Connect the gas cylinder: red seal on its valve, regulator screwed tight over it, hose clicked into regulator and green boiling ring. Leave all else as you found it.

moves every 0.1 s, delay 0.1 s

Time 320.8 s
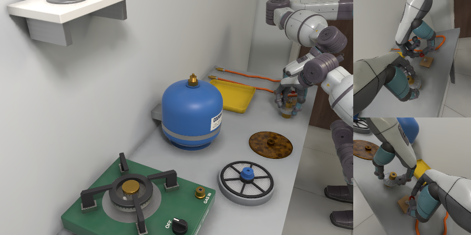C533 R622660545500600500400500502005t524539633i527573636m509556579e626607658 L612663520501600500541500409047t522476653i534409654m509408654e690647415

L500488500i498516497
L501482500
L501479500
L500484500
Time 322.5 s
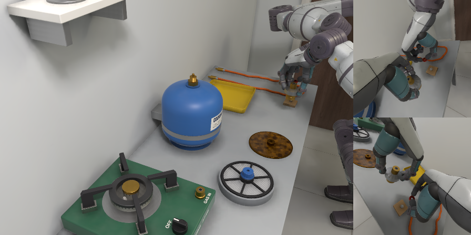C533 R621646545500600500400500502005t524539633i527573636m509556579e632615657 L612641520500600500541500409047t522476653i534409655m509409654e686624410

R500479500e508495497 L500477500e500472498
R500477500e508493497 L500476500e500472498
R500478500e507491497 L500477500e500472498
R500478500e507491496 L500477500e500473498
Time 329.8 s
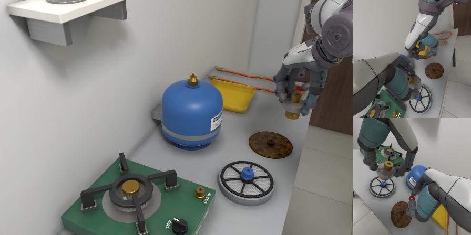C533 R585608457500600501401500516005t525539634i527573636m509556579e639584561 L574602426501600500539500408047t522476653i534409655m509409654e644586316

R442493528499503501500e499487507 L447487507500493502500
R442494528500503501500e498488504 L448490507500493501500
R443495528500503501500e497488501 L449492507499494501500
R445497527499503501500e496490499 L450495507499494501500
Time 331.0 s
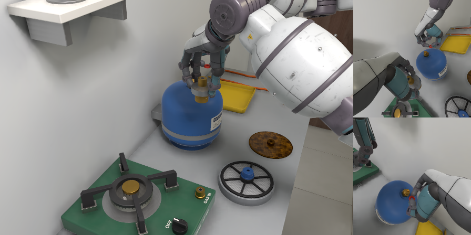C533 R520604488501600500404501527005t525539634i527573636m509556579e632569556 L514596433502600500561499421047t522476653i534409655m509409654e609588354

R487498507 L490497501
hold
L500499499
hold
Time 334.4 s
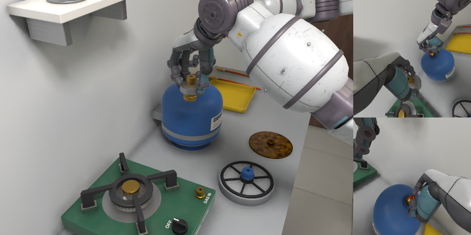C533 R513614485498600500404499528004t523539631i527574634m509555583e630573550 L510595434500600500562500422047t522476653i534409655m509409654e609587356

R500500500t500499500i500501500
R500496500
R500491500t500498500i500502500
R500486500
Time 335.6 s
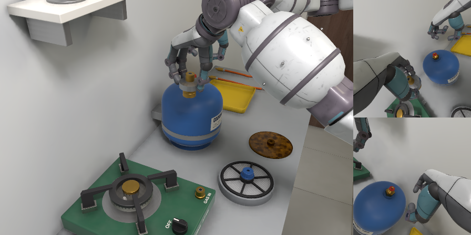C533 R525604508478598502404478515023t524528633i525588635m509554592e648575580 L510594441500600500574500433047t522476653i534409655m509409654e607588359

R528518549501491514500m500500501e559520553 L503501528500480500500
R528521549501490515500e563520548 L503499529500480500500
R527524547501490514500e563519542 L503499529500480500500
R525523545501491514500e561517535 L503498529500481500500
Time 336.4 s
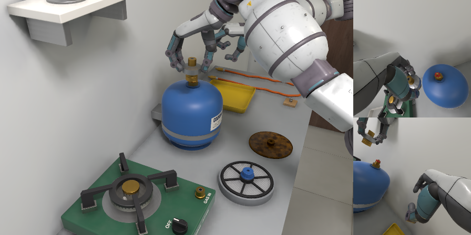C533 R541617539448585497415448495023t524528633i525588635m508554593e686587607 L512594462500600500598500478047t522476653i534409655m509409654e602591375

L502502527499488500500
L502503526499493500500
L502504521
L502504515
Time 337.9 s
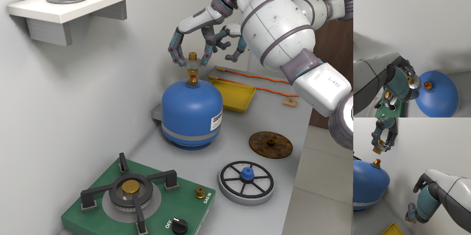C533 R541617539447585496416447494023t524528633i525588635m508554593e689587608 L513597476500600500600500493047t522476653i534409655m509409654e599592390

L504507520
L503507517
L501508510
L500508505
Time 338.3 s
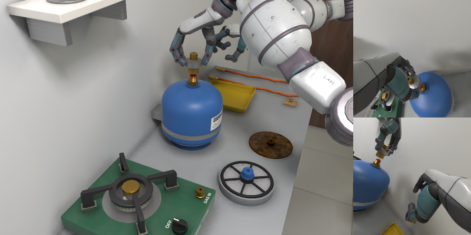C533 R541617540447585496415447494023t524528633i525588635m508554593e689587608 L514600483500600499600500493047t522476653i534409655m509409654e599593394

L500508501
L501508500
L501507500
L500506500
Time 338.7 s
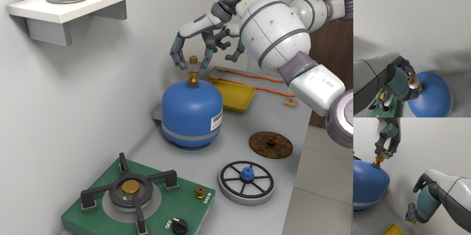C533 R541617539447585496415447494023t524528633i525588635m508554593e689587608 L514603483500600500600500493047t522476653i534409655m509409654e599595395

L500504500
L500502500
hold
hold
L499502500500516500500e501498486
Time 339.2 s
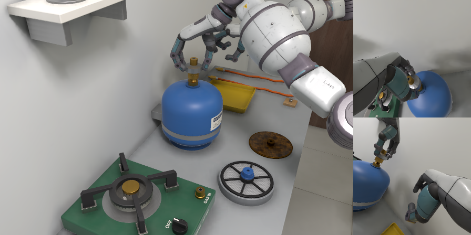C533 R541617539447585496416447494023t524528633i525588635m508554593e689587608 L514604483500600500600500493047t522477653i534409655m509409654e600596395

L499503500500532500500
L500503499500541500500
L500503499500541500500
L499503500500542500500
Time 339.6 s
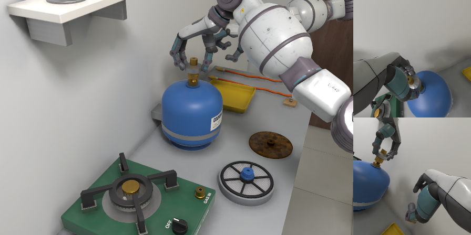C533 R541617539447585496416447494023t524528633i525588635m508554593e689587608 L514604483500600499592500460047t522477653i534409655m509409654e600594389

L499503500501542500500
L500503500501542499500
L499503500500542499500
L499503500500542500500
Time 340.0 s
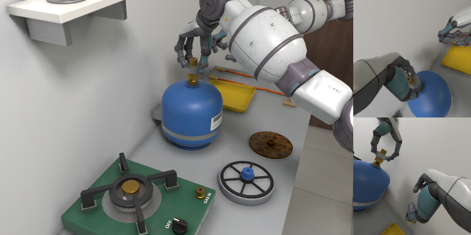C533 R541617539447585496416447494023t524528633i525588635m508554593e689587608 L514604483500600500555500417047t522477653i534409655m509409654e599591386

L500503500500539500500
L500502500500526500500
hold
hold
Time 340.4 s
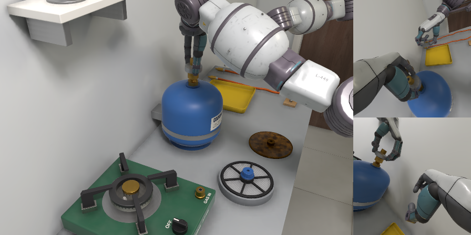C533 R541617539447585496416447494023t524528633i525588635m508554593e689587608 L514604483499600500509500400047t523477653i534410655m509409654e595585393

hold
L500499500
hold
hold
hold
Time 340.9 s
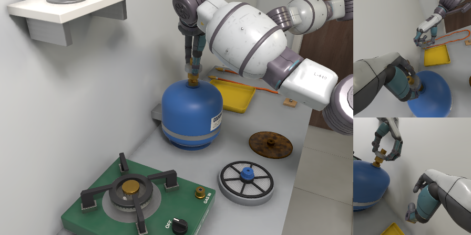C533 R541617539447585496415447494023t524528633i525588635m508554593e689587608 L514604483500600500507500400047t523477653i534410655m509409654e595585393

L500502500t501481497i499509499m500508498
L500504500t500497500i500502500m500502500
L500504500500501499500t500501500i500499500m500499500
L500504501
L499504508t500501500i500499500m500499500
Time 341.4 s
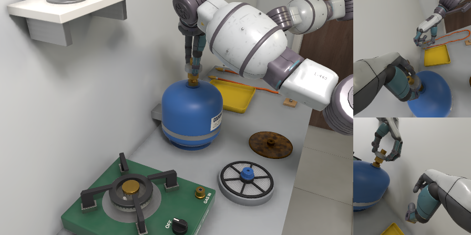C533 R541617539447585496416447494023t524528633i525588635m508554593e689587608 L514604483500600500507500400050t522479654i534408655m509408655e595584394

L498503514i500499500m500499500
L491501516t500502500i500496500m500496500
L484501515t499499500i500494500m500494500
L482501518t498493499
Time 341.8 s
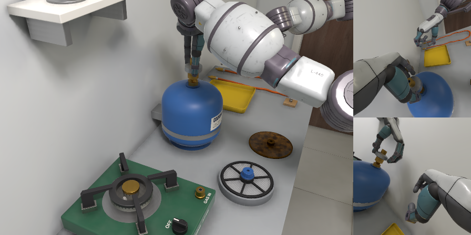C533 R541617539447585497416447494023t524528633i525588635m508554593e689587608 L512605487501600500507500400065t523491654i534406655m509406655e594582399

L487502523t498488499
L496502527t500485500
L506500527t505483500
L516500522t510484500
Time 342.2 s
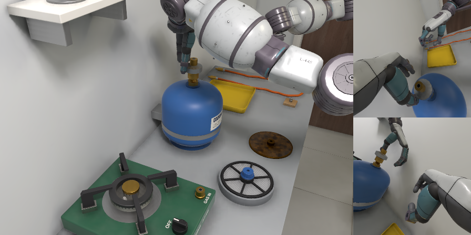C533 R541618539447585497415447494023t524528633i525588635m508554593e689587608 L507605493501600500506500400068t513491652i534402655m509402655e592579406

L523500515t514488500
L526501504t515497501
L524501493t512503502
L518502484t508507502
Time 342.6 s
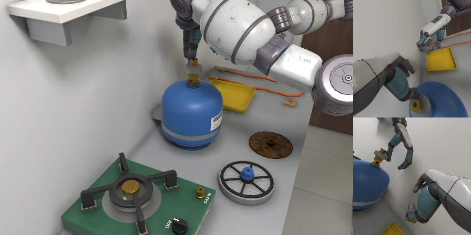C533 R541618540447585496415447494023t524528633i525588635m508554593e689587608 L514605501500600500505499400048t521470651i534402655m509402655e593582407

L512503479t504511502
L503503476t499514501
L494503475t495515501
L485503479t492514501
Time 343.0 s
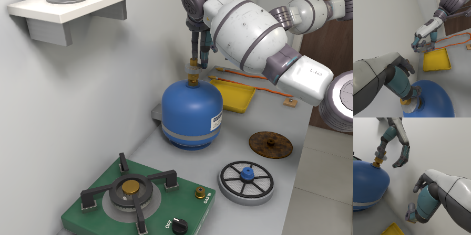C533 R542617540447585496416447494023t524528633i525588635m508554593e689587608 L520605493500600500507500400053t533476653i534402655m509402655e596587397

L479502485t491511500
L475503495t489506500
L475503505t488499500
L480502515t488494500
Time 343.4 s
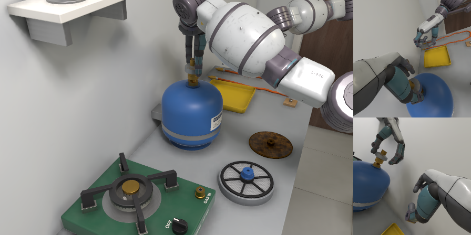C533 R541617539447585497416447494023t524528633i525588635m508554593e688587608 L512605487501600500507500400072t527494653i534402655m509402655e594583400

L487500522t491490500
L497499525t495487500
L506499525t502485500e499498511
L515499520t507486500e502505501
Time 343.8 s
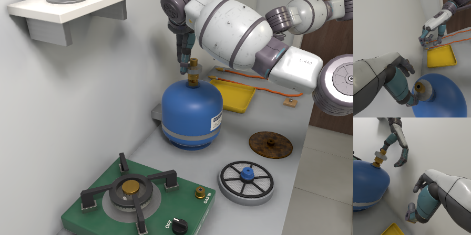C533 R541617539447585497415447494023t524528633i525588635m508554593e689587608 L507606494501600500506500400069t511492652i534402655m509402655e592580407

L521500514t512489500e504510494
L526500505t514495501
L525500495t514502502
L520501484t513508502
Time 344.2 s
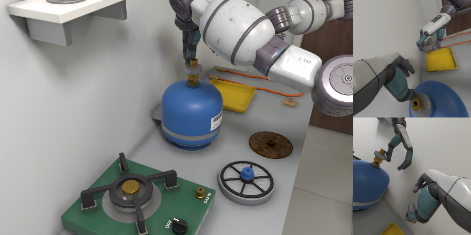C533 R541617540447585496415447494023t524528633i525588635m508554593e689587608 L515605500500600500505500400047t516469651i534402655m509402655e594584405

L512502477t510512502
L502503474t505515502
L494504475t499516501
L485504479t494516501
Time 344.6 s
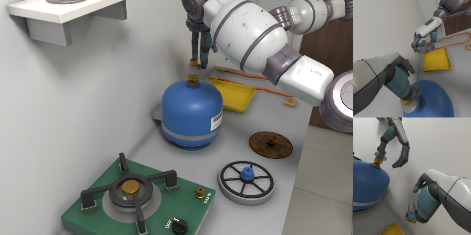C533 R542617539447585496416447494023t524528633i525588635m508554593e689587608 L520605494500600500506500400051t533473653i534402655m509402655e595586398

L480503485t493512500
L484501493t491506500
Lt490499500
L499500501t489495500
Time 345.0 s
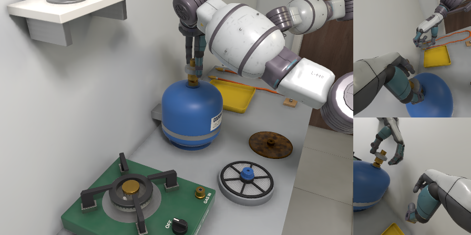C533 R541617539447585496416447494023t524528633i525588635m508554593e689587608 L514606487501600500507500400070t530492653i534402655m509402655e595585396

Lt489492500
Lt491489500
L499500501t494488499
Lt497487499
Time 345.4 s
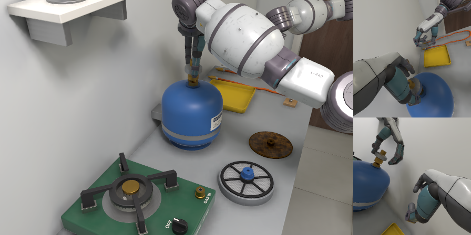C533 R541617539447585496416447494023t524528633i525588635m508554593e689587608 L514606487501600500507500400070t519492653i534402655m509402655e595585396

Lt499486499
Lt501485499
L499499504t502484499
L492499507t502484499
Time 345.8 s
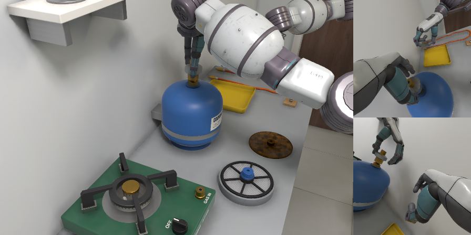C533 R541617539447585496416447494023t524528633i525588635m508554593e689587608 L514606486501600500507500400066t517489653i534402655m509402655e595585396

L485499511t503483499
L483499518t503482499
L488499524t505481499
L497499528t507481499
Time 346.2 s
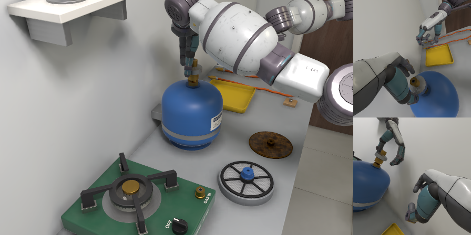C533 R541617539447585497416447494023t524528633i525588635m508554593e689587608 L509606488501600500507500400064t515487653i534402655m509402655e593582401

L506499527t511484500
L516498521500499501500t513490500
L522499513t512499501
L524500503t509505501
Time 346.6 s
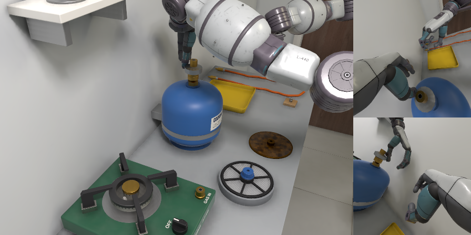C533 R541618540447585496415447494023t524528633i525588635m508554593e689587608 L509606499501600500506500400045t519467652i534402655m509402655e592580409

L522502495t506509502
L518502487t503512502
L512502480t500514501
L504502476t497515501e504504477
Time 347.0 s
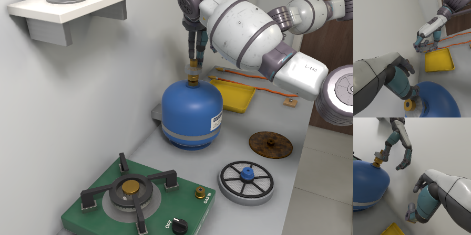C533 R541617540447585496416447494023t524528633i525588635m508554593e689587608 L519606498500600500507500400048t530470653i534402655m509402655e595587400

L495502474t493516501
L485502478t490515500
L478503484t489511500
L474503494t487505499
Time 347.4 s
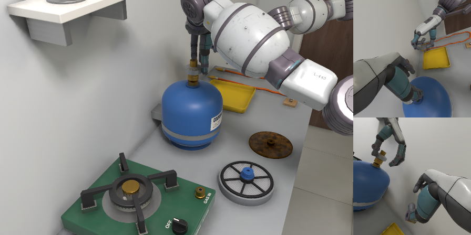C533 R542617539447585496416447494023t524528633i525588635m508554593e689587608 L518606489500600500507500400063t532486654i534402655m509402655e596587395

L475502503t487498499
L479500513t490494499
L484499521t493491500
L494499526t498490500
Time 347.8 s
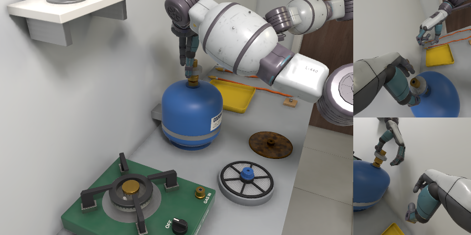C533 R541618539447585497415447494023t524528633i525588635m508554593e689587608 L509607489501600500507500400070t517493652i534402655m509402655e593582401

L503499527t502489501
L514500523t506490501
L523500518t510491501
L529501507t513493501
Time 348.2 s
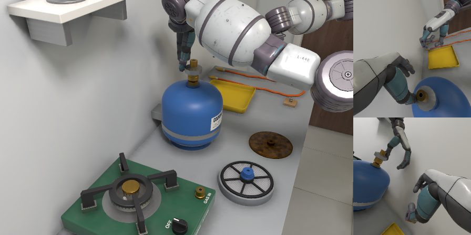C533 R541618539447585496415447494023t524528633i525588635m508554593e689587608 L509606499500600500506500400060t508482652i534402655m509402655e593581409

L531501497t516497502
L525502484t516504502
L517502475t513509502
L504502470t508510501
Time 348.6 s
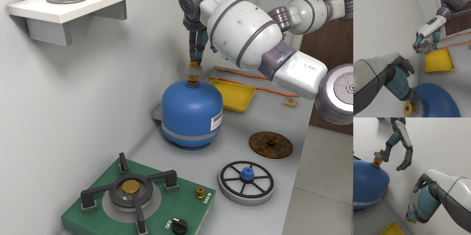C533 R542618540447585496416447494023t524528633i525588635m508554593e689587608 L519606500499600500506500400050t522472653i534402655m509402655e595586403

L494502470t502511501e502500478
L484501476t497509500
L479500483t495507500
L483500486t493504500
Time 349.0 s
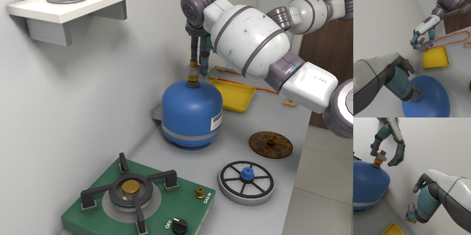C533 R541617539447585496416447494023t524528633i525588635m508554593e689587608 L518607488500600500507500400061t532483654i534402655m509402655e596587394

L492501487500498500500t492500500
L498501490500483500500t492498499
L500500494500465500500t495496500
L501499498500454500500t498496500
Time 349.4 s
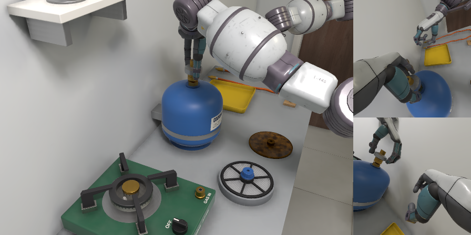C533 R541618540447585496415447494023t524528633i525588635m508554593e689587608 L514607484500600500515500401064t523486653i534402655m509402655e596587392

L501499500500451500500
L500500502500449500500
L500500501500449501500
L500500501500462501500
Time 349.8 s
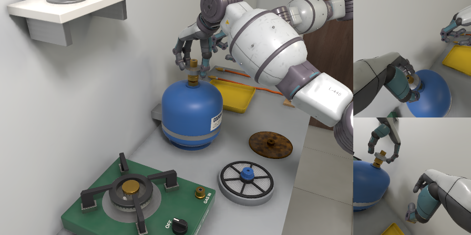C533 R541617539447585496416447494023t524528633i525588635m508554593e689587608 L514607483501600500572499431060t521483653i534402655m509402655e600593385

L500499501500481501500
hold
hold
hold
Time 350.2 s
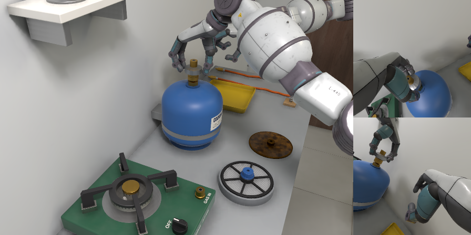C533 R541617539447585496416447494023t524528633i525588635m508554593e689587608 L514606483500600500591500459060t521483653i534402655m509402655e601595388

Lt500498500i500503500m500503500
Lt500495500i500506500m500505500
Lm500505500
Lt500496500i500506500m500505500
